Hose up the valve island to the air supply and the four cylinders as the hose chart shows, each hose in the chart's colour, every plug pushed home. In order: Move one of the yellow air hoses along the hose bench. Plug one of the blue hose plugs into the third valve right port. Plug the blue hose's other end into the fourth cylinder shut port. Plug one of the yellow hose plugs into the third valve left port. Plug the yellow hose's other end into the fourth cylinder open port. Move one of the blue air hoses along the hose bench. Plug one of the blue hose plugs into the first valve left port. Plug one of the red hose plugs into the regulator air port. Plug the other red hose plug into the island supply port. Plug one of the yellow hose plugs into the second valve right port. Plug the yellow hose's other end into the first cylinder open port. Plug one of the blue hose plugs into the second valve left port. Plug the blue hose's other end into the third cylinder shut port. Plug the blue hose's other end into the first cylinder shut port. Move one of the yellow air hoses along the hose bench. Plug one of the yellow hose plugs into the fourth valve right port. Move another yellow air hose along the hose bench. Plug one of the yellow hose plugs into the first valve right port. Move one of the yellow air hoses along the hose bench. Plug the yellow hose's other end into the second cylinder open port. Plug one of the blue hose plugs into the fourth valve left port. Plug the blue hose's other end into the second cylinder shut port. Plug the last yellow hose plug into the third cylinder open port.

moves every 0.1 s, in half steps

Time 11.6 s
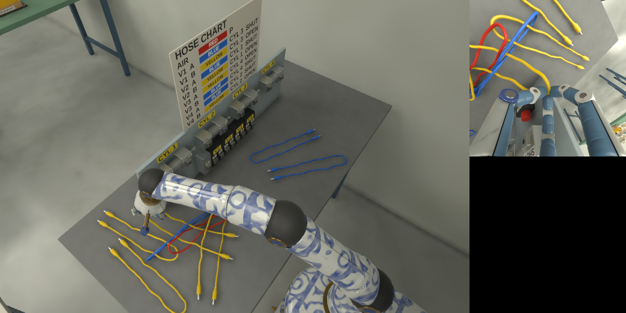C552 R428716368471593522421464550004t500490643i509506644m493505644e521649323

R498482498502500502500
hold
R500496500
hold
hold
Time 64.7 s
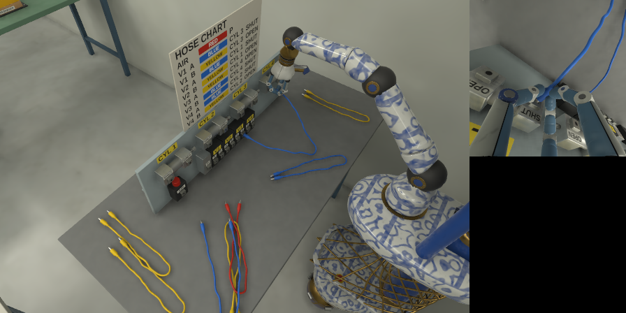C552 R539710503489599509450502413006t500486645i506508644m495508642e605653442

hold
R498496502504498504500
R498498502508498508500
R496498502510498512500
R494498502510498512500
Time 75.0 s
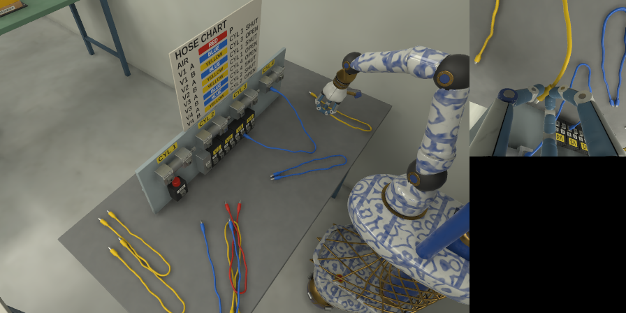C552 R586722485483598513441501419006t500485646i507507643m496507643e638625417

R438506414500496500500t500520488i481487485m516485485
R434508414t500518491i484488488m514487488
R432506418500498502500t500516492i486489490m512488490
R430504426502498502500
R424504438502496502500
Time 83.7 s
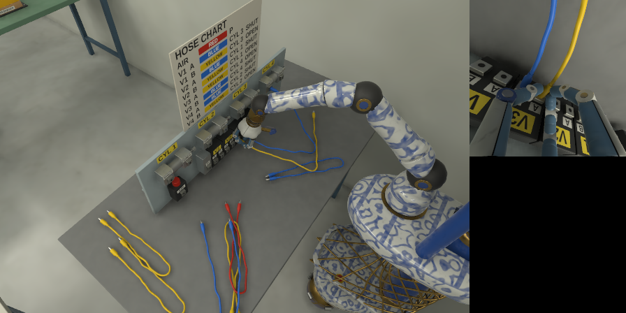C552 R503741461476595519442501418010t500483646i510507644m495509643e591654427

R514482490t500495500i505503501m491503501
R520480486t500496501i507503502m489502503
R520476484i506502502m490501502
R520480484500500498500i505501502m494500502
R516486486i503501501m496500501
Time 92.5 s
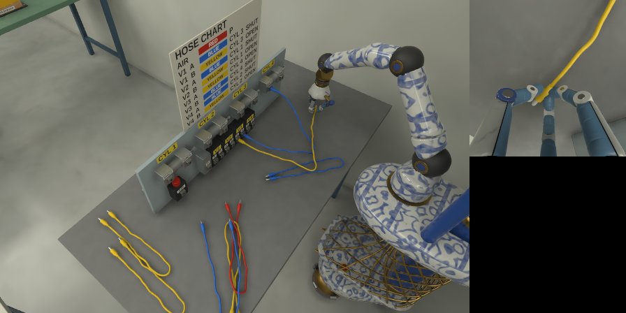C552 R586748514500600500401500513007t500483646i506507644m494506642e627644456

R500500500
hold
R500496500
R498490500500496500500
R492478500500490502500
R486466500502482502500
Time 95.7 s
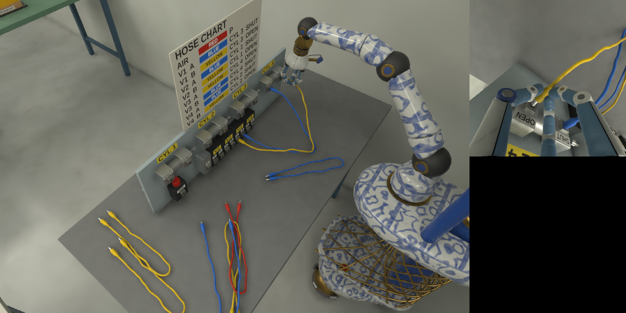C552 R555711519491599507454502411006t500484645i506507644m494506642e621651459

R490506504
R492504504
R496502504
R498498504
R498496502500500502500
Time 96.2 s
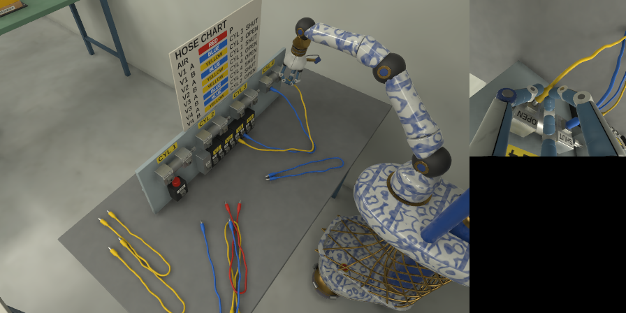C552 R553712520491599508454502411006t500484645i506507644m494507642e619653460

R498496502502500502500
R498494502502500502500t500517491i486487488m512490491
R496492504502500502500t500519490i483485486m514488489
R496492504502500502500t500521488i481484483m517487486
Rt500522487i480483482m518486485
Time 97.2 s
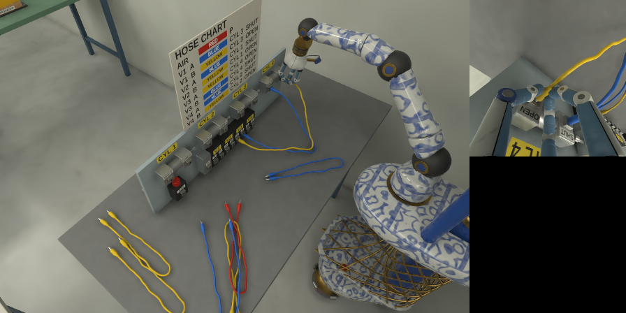C552 R552711521485598512454504411006t500484645i506507644m495507642e621650459

R496498506508502512500
R492498508
R488498512
R486498512502500502500
R486498512
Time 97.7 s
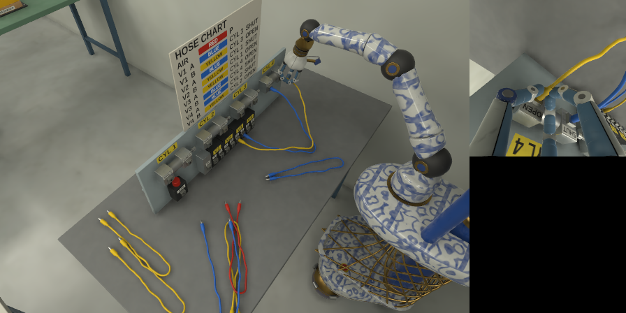C552 R551711522481597515453504412006t500485645i507507644m496507642e623648458

R488500510
R492498508
R498498504t500521488i478484481
R502498500
R502498500
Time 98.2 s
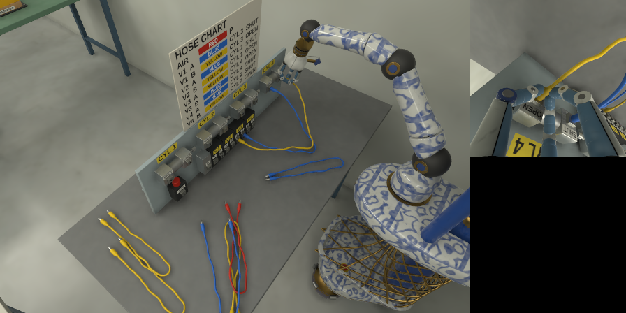C552 R551711522480597515453504412006t500485645i506507644m495507642e623648458

R502498500
hold
hold
R498496502500498500500
R496494502500496500500
R494492502502496500500
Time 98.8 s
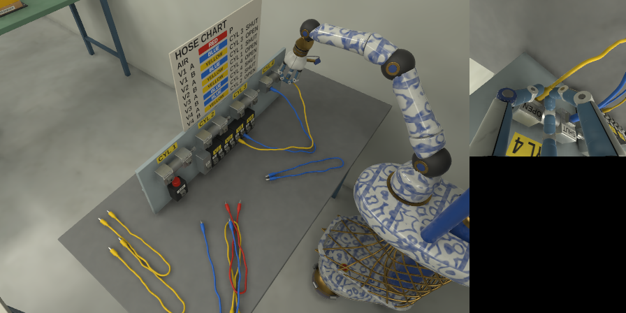C552 R551710522481597515455504411006t500485645i506507643m495507642e623648458

R492492502502496500500
hold
hold
R502494496
R508494492
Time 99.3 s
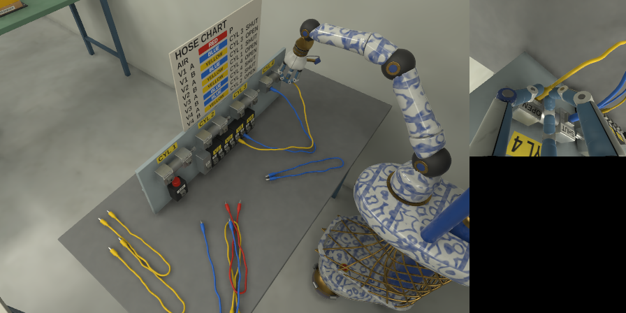C552 R551710522480597515456505410006t500484645i505507643m495507642e623648458

R508494492i479484482
Rt500522487
hold
hold
R502498498t500512494i489492492m510493493
R500500500t500499500i500499500m501500500
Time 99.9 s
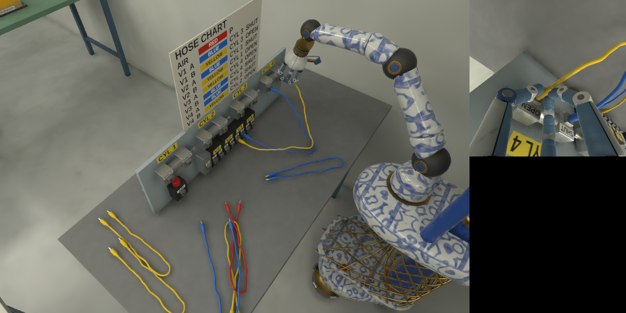C552 R551710521480597515456505410006t500484645i505507643m494506643e624647457

Ri501500500m499500500
R502496498t500499500i501500499m498501500
R506490496t500499500i501500499m498501500
R510486494t500498499i502501499m498502500
R514482490t500492500i511505502m491505502
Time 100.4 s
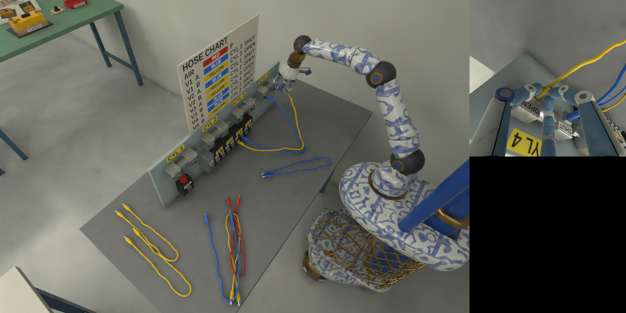C552 R552709521480597515456505410011t500481646i507508643m491507643e625646456

R518478484t500494501i513505503m489505503
R520476482i511504503m490504503
R520480484i507502502m493502502
R516486488t500499500
R512490490
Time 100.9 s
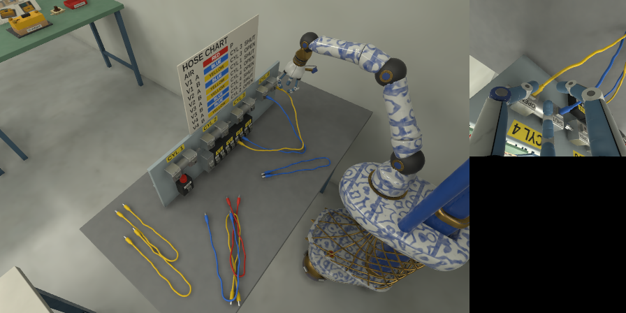C552 R557703517480597515456505410034t500475647i521513647m479513646e629640452

hold
R502498498i501500500
hold
hold
hold
B500507500
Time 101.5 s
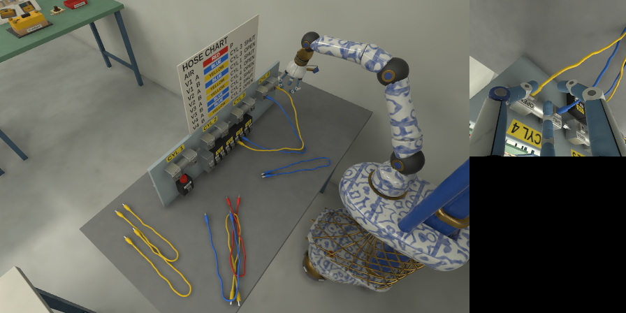C552 R558703516480597515456505410035t500474646i522513647m478513647e630640451

B500519500
B500531500
B499538500
B499540499
B500536499
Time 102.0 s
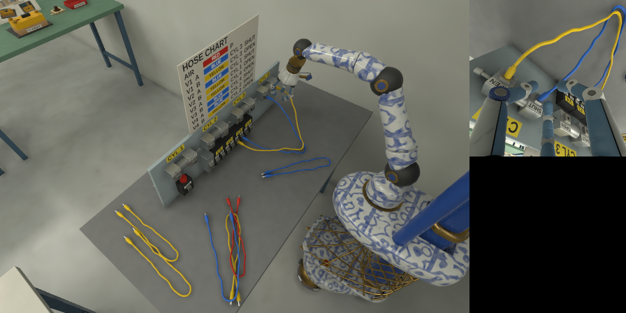C552 R547703501480597515456505410035t500474646i522513647m478513647e620640438

B500527500
R502500504 B500514500
hold
hold
hold
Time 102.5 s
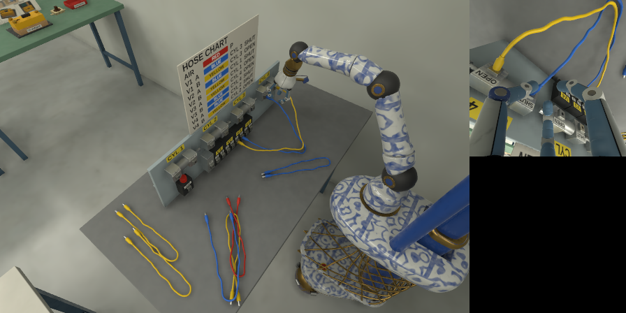C552 R544703498480597515456505410035t500474646i522513647m478513647e616640433

hold
hold
R506502496498508500500
R510502492496518502500
R518504484492532504500
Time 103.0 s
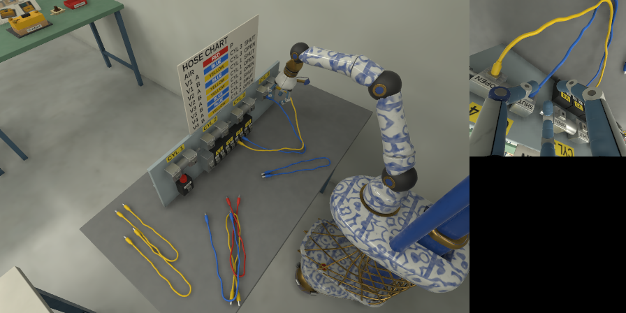C552 R545703496480597515447503415035t500474646i522513647m478513647e616639432

R528510478488546504500
R538514472486560504500
R544516468484572506500
R548518464482580506500
R550520462482584506500
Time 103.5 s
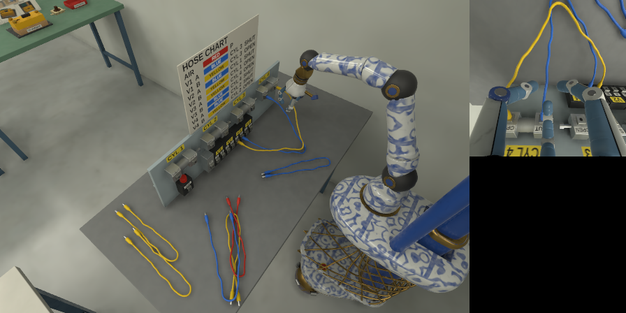C552 R556708488483598513407489465035t500474646i522513647m478513647e621632423

R550522462482588504500
R550524462482586504500
R550526462484586504500
R548526462484586504500
R548528464484588504500
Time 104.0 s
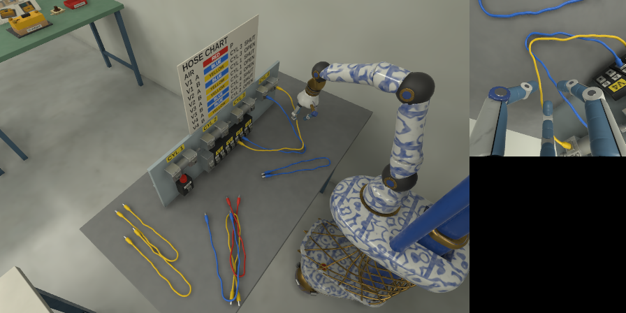C552 R570715477487599510413484546035t500474646i522513647m478513647e627627413

R548530466486588502500
R546532464486586502500
R546532462486586502500
R546532464488588500500
R546532466488588500500
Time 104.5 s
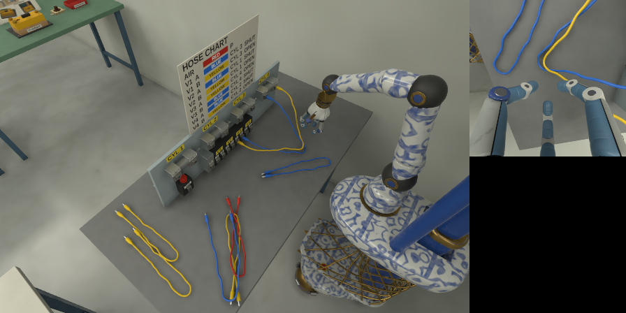C552 R583724467492599507477491597035t500474646i522513647m478513647e631624406

R546532466488588500500
R546532466490586500500
R546534464492586498500
R546534464492588498500
R546532466492588498500
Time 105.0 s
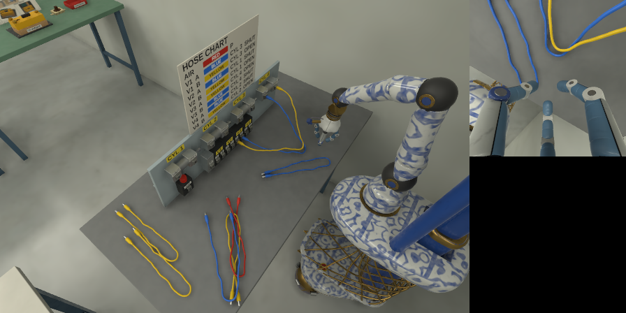C552 R596734458496600504556499583035t500474646i522513647m478513647e635623401

R546532466492586498500
R544534466494584496500
R540534468494578496500
R534538474496566496500
R526540480498550496500
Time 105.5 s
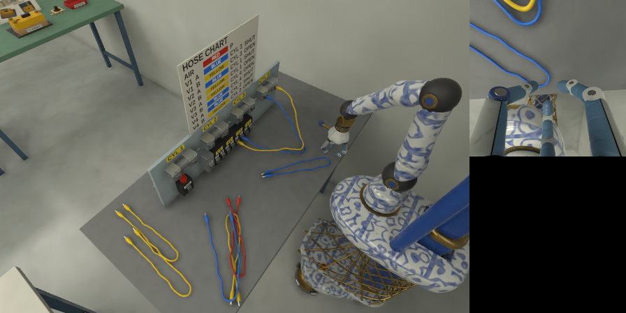C552 R607744449499600500597500526035t500474646i522513647m478513647e636623400

R516536486498534498500
R510530492500520500500
R506522496500508500500
R502514500
hold
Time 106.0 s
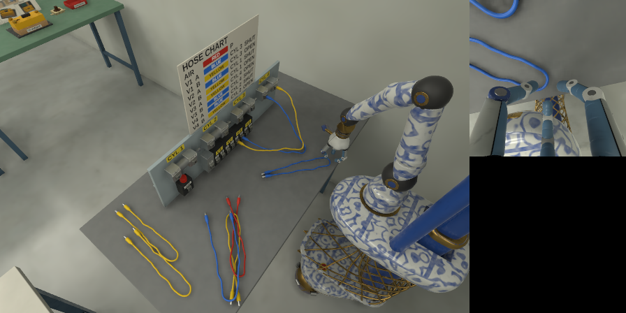C552 R609750448500600500599500513035t500474646i522513647m478513647e633624404

hold
hold
R502508498t500505500i495497500m504497500
R504516498
R504524498t500505500i495497500m504497500
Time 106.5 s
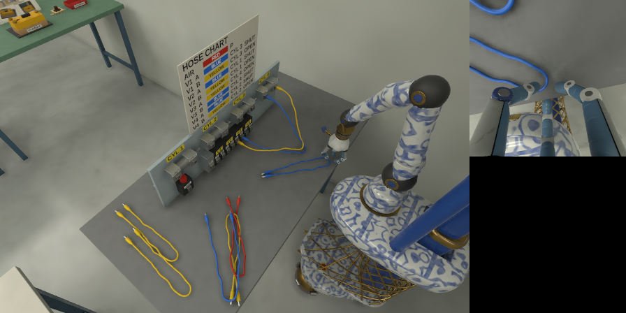C552 R609753447500600500599500513027t500478646i518511647m481510647e632624405

R502526498t500501500i498499499m501500500
R500522500t500507497i491495495m509495496
R500514500t500502500i499499500m502499500
R502506500t500504499i494497498m506497498
R502504500t500511495i486492492m514492492
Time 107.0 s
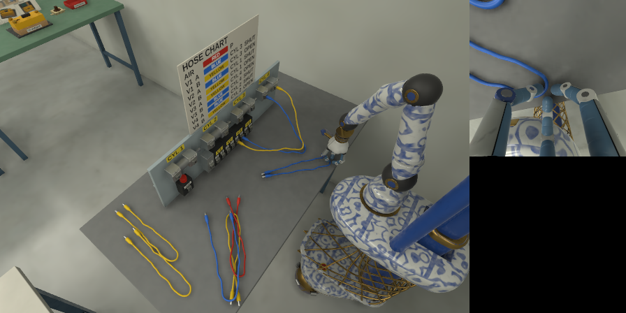C552 R610757447500600500599500513013t500484645i511507644m488507644e629625409

Rt500519490i477487484m523487484
Rt500495503i507504504m494504504
Rt500494504i506504505m494504505
R500506500t500503499i494496498m505497498
R498514500t500514492i481488486m519488486
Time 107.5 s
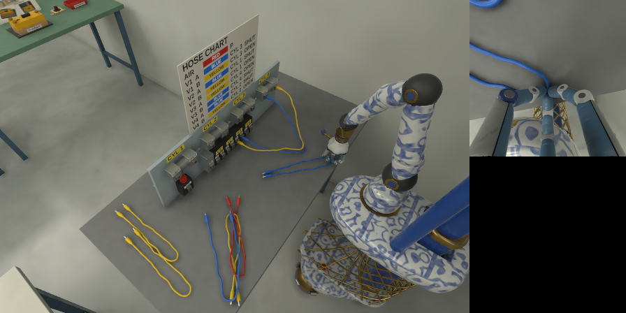C552 R609757447500600500599501513001t500489643i506504643m493504643e629625409

R500516500t500518490i477486482m523486482
Rm520488484
R502514500500502498500
hold
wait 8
R502508500
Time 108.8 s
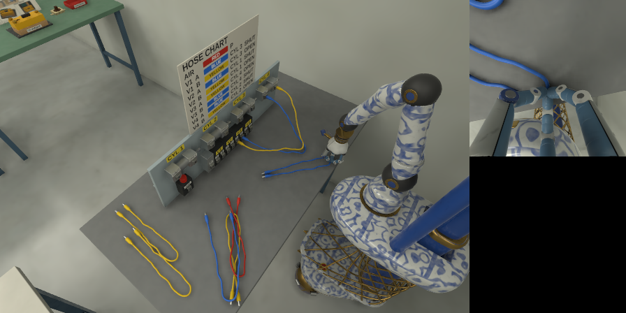C552 R609757447499600500599501512000t500491642i506503642m495503642e629625409

R502502500
R502492500
R502484500
R502486500t500516491m520488484
hold
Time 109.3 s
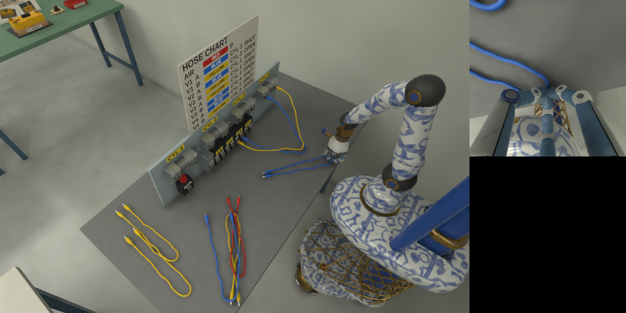C552 R610755447500600500599500512000t500491643i506504643m495503642e631625407

Rt500516490i478487482
Rm521488483
Rt500516490
R500496500t500511494i484490488m515491489
R500492500t500501499i497498497m502499498
R500490500t500492503i508504503m491505503
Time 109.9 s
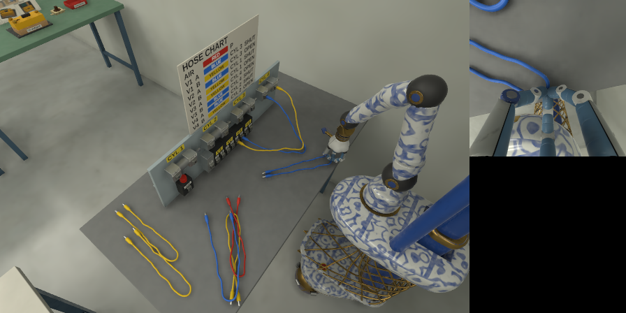C552 R610754447500600500599500512000t500490643i507504643m494503643e631624406

R500490500t500491503i510505503m489506504
R500492500t500492503i509505503m490506504
Ri505503502m495503502
hold
hold
R502506500
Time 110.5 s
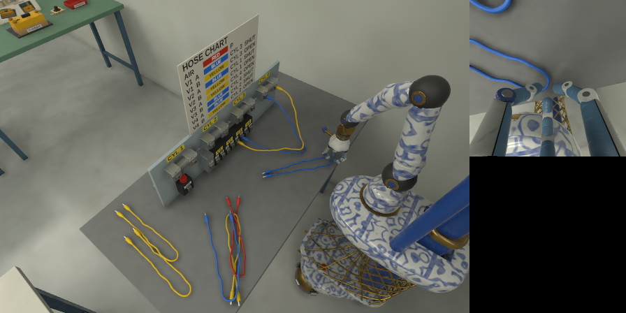C552 R610752447500600500599500512021t500482647i516509647m484509647e632624405

R502512500i499500500
R502520502
R504524502
R504522502
R502518500i501500500
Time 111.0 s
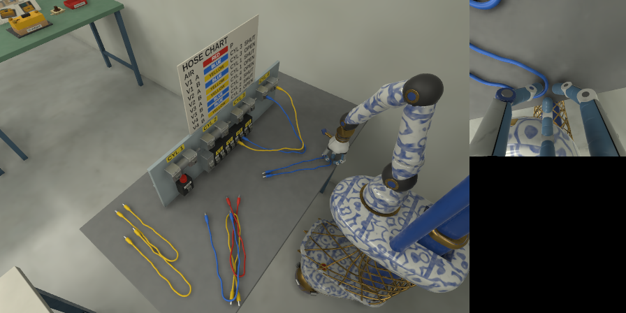C552 R610756448500600500599500512019t500482646i515509646m484509646e630625409

R502518500t500501500
Rt500500501i500499500m501500500
Rt500504499i495496498m506497498
Rt500509496i489493494m512494494
Rt500514493i483490490m517490490
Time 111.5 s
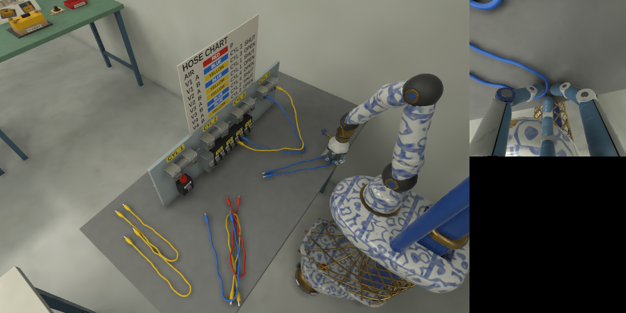C552 R610757448499600500599501512014t500483645i512507645m487507645e629625409

R506510500t500518491i479488485m521488485
R504504498t500514492i481489485m518489486
Rt500514492
Rt500514492i481489485m516490487
hold
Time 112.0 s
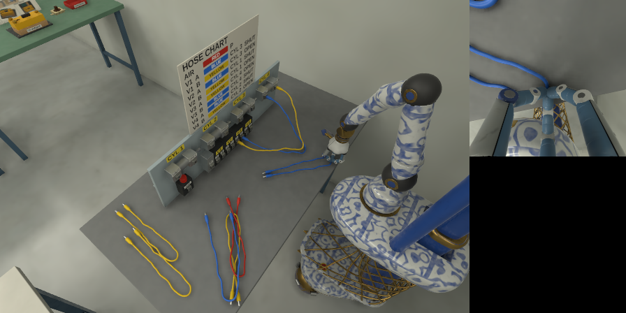C552 R610757448500600500599500512000t500491642i506503642m496503641e629625409

hold
hold
R502506498
hold
Rt500514492
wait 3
R502504498
R502498498
R502492498i480489485
R502484500m517489487
R500480500t500515492
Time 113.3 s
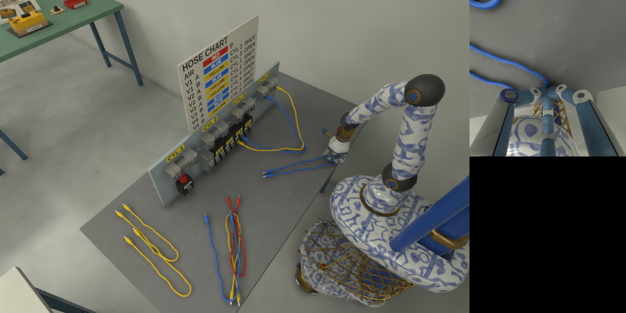C552 R611755447500600500599500512000t500491642i506503642m496503641e630625408

R500486500
Ri479489484m518489486
Rt500516490i479488483
Rm519488485
Ri478488483
R504494504
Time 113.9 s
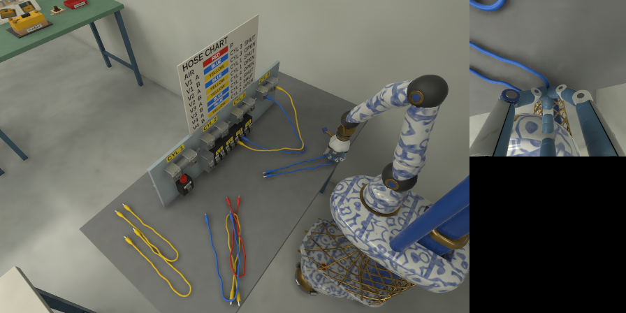C552 R611754448500600500599500512000t500491643i506503643m496503642e631624406

R506488512
R512478520500498500500
R516470528500496500500
R522460536500494500500
R526450544500494500500
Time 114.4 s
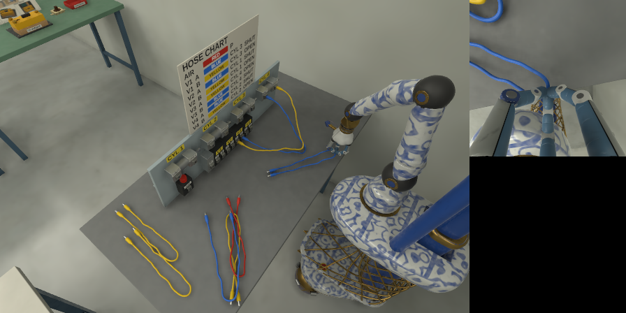C552 R614747454500600500599500515000t500491643i506503643m496503642e635623404

R528446550500494500500
R528446552500494500500
R528444552
R530442550
R530440552502502500500
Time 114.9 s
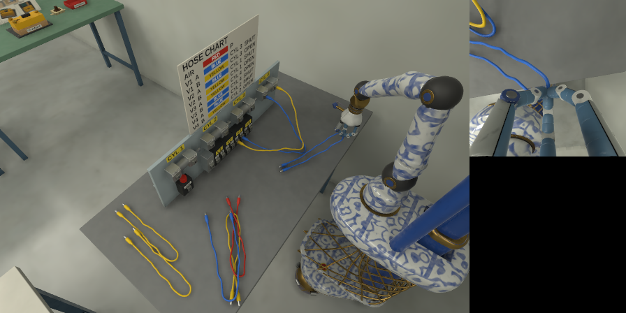C552 R622731467499600500598501519000t500491643i506503643m496503642e639623402

R530440554502504502500
R530438554504508504500
R530436552504510504500i478488482
R530434552504510504500
R530434554502510504500
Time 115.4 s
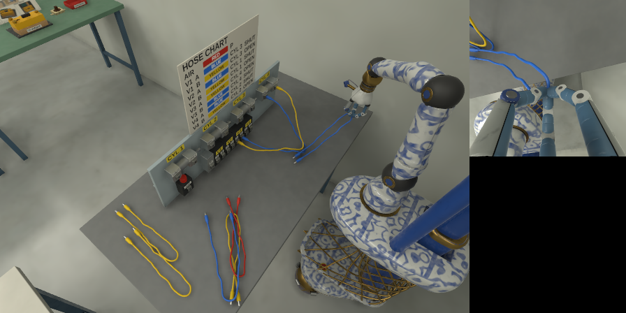C552 R631713482496600503599504512000t500491643i506503643m496503642e640623404

R524436554502512504500
R518436554504514506500
R510440552506514508500
R498440550506514508500
R488442550506516510500
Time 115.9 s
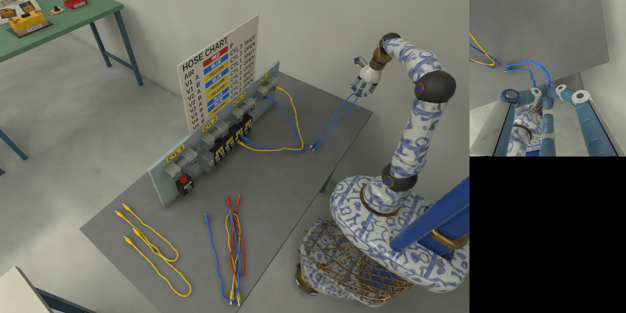C552 R635696496491599507600509499000t500491643i506503643m496503642e639625411

R482442552506518512500
R478442550506518512500
R478442550506518512500m519488484
R478444548506518514500
R478446546504516514500
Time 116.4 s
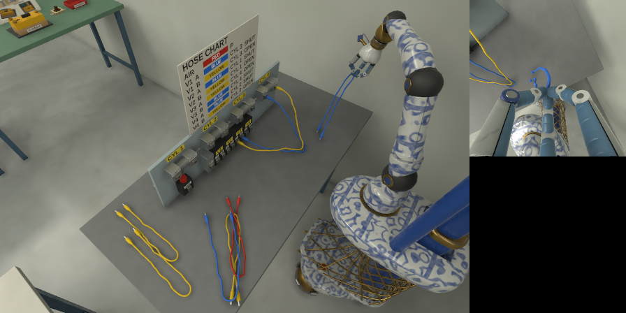C552 R629679510481597515596521484000t500491643i506503643m496503642e636628420

R480454540504514510500
R484464532504510508500
R488474522502506508500
R494486514502506506500
R496494506
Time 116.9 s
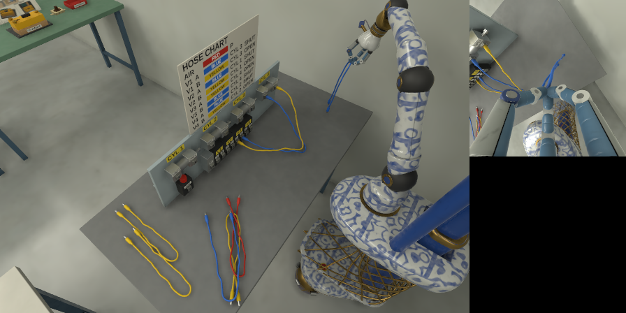C552 R625671518476595518593528475000t500491643i506503643m496503642e635631428

R498496500
R500498500
hold
hold
hold
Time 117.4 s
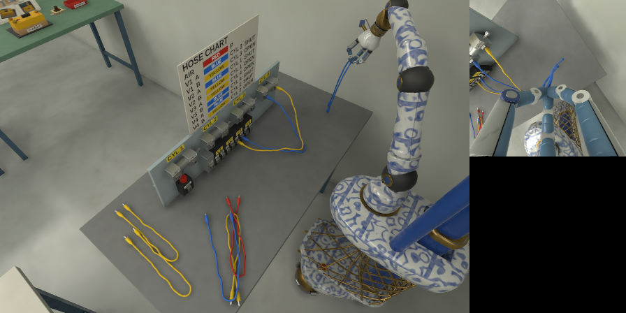C552 R625670518476595519593529475000t500491643i506503643m496503642e635631428

hold
hold
hold
hold
hold
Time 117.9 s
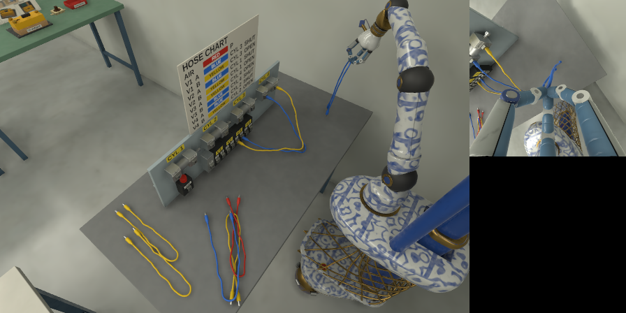C552 R625670518476595519593529475000t500491643i506503643m496503642e635631428

hold
hold
hold
hold
hold
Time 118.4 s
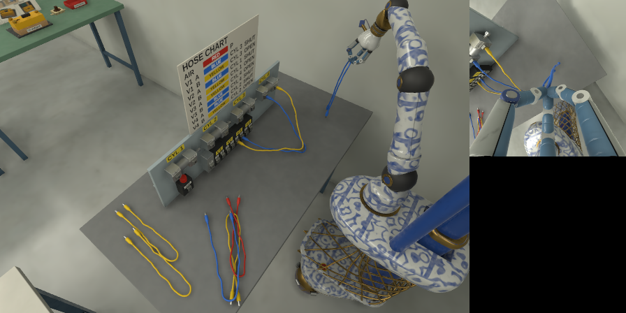C552 R625670518476595519593529475000t500491643i506503643m496503642e635631428

hold
hold
hold
hold
hold
